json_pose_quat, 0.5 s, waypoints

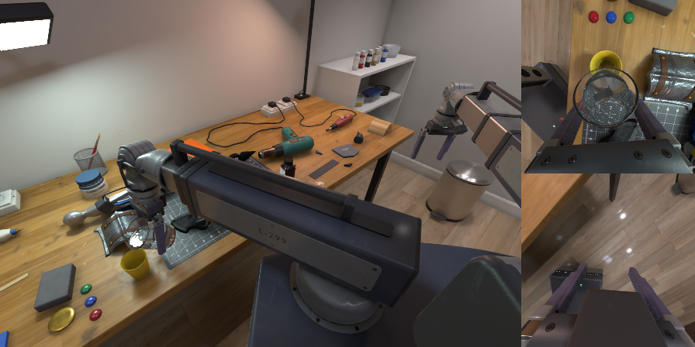R 649 -260 805, 0 0 -100, 0 -100 0, 80. L 176 590 809, -17 10 -98, 53 85 0, 71. Camera -158 262 1313, 78 11 -62, 12 -99 -2
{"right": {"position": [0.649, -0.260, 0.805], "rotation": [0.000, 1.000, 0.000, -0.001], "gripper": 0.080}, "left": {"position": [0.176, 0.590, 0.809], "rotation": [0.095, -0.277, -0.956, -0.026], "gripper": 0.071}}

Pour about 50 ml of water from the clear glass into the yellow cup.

{"left": {"position": [0.177, 0.590, 0.805], "rotation": [-0.011, -0.278, -0.961, 0.003], "gripper": 0.061}}
